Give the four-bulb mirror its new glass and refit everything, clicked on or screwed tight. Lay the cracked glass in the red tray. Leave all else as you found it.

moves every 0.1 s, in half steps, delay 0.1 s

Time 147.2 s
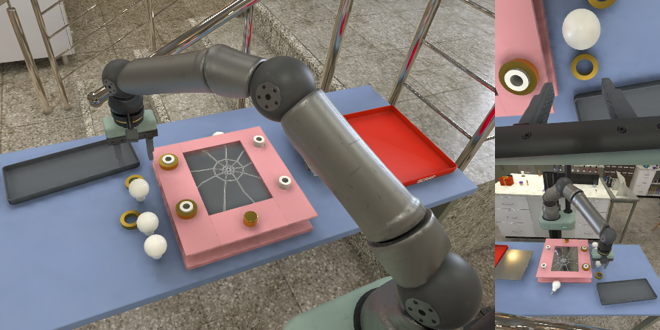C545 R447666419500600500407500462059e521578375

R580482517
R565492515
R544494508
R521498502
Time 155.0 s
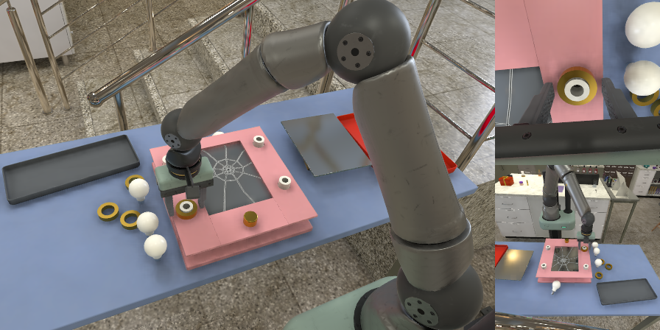C545 R477674385500600500407500463059e537552359

hold
R499498502500500500460
R499500502500500500460
R500500500500500500460
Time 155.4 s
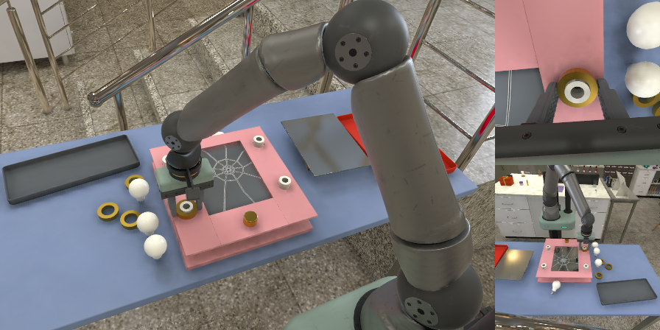C545 R477673385500600500407500463047e537552359

R500500500500500500490
R500500500500500500490
R500496500500500500490
R500490500
R500482500
R500480500
hold
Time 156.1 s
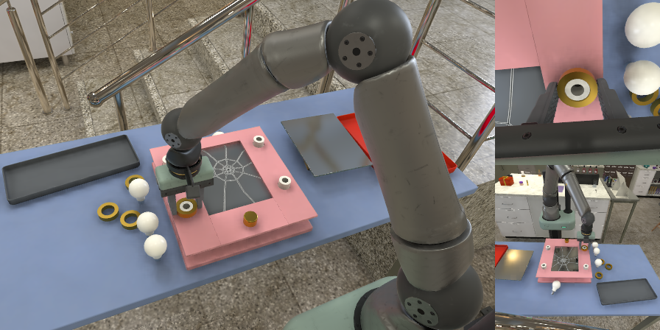C545 R477671386500600500407500463047e539551358

R500496500
hold
hold
R484482491500504500500
R467466480500512500500
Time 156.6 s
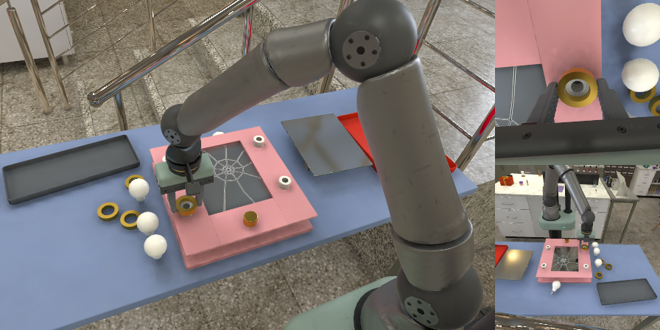C545 R477670385500600500407500463047e539551357

R436472462500524500500
R418490452500536500500
R407500447500540500500
R408502446500540500500
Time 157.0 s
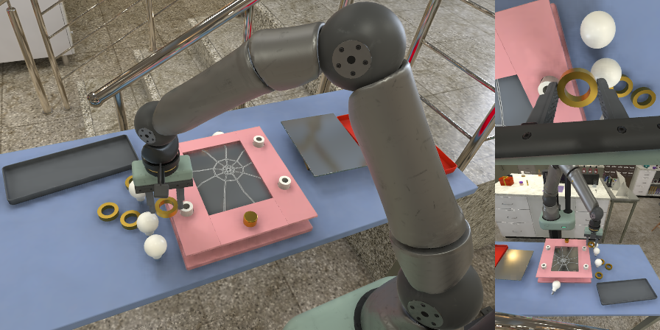C545 R465665378500600500402500480047e533552354

R414518448500540500500e438538482
R426538455500536500500
R455554474499524502500
R482564490501510503500
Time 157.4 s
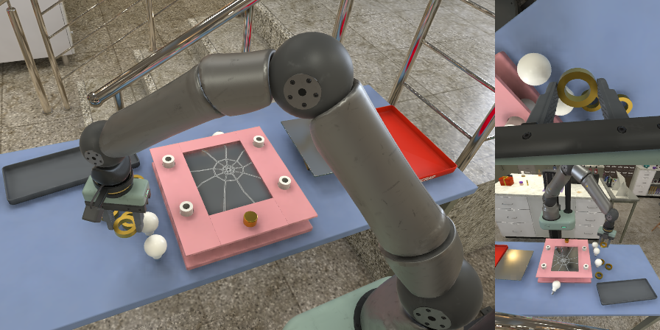C545 R445671366501600499401501511047e517563349

R498566499
R500566500500500500500
R502560501
R502548501
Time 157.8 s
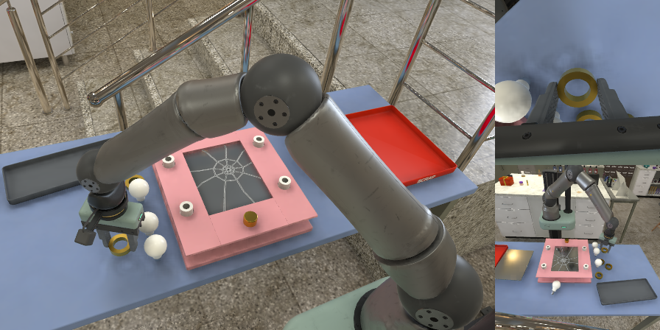C545 R444685366500600500401500514047e511569350

R500528500
R500510500500500500512
hold
hold
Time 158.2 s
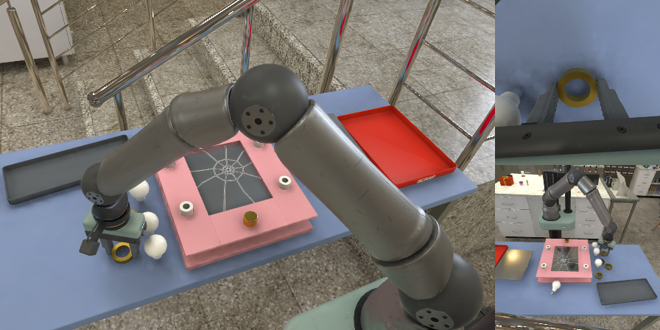C545 R444690366500600500401500514059e510571351

hold
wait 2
R500476500
R500452500
R500440500
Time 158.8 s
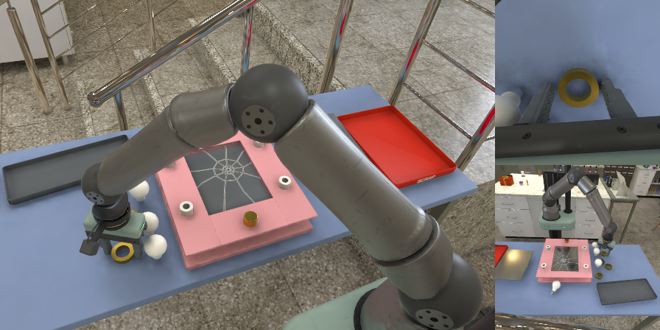C545 R444687366500600500401500514059e512569350

R500438500
R504434502
R514434504500498500497
R544444510500490500500
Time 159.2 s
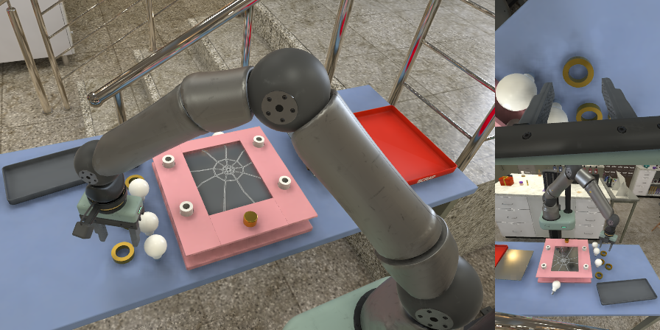C545 R444673366500600500401500514059e518561348

R574458514500484500500
R591474517500482500496
R597488517498480499492
R598496520499478497500
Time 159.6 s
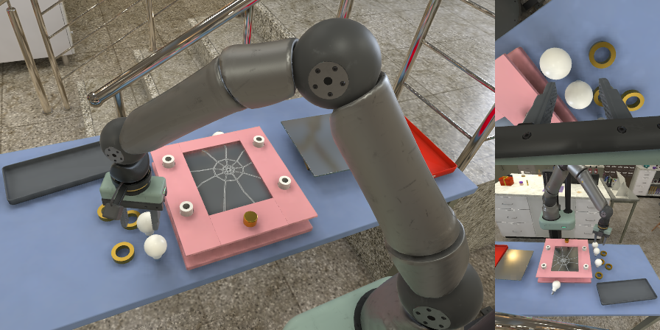C545 R461665369499600500400499502048e532550348

R600496521501478498496e565466506
R599494518500478500500
R599494518500480500500
R599496518500480500500
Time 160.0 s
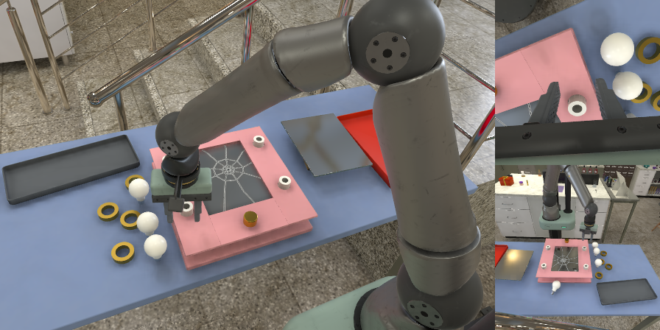C545 R483664374499600500401499485044e546543348

R598496520498478499500
R596496519499478497500
R590496519501480498500
R571496513500484500500
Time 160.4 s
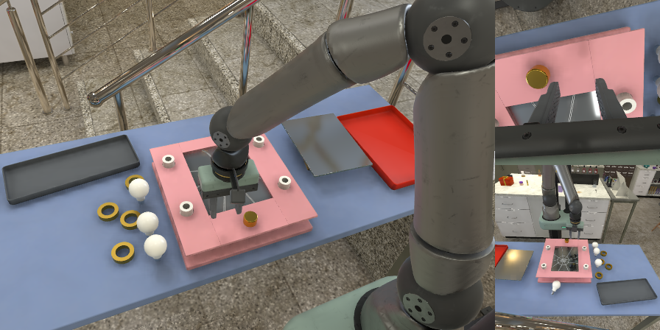C545 R502663377500600500404500471044e556539346

R550498510500490500500
R524500506501494498500
hold
hold
